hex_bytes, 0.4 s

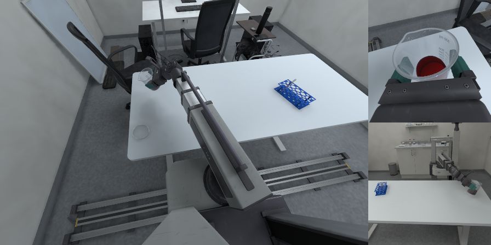R -201 491 597, -83 52 21, 10 -24 97, 81. Base. Camera 1376, 0 85 52, 100 0 0

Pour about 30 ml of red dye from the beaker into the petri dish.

85A4DF86EA41777514362800800800
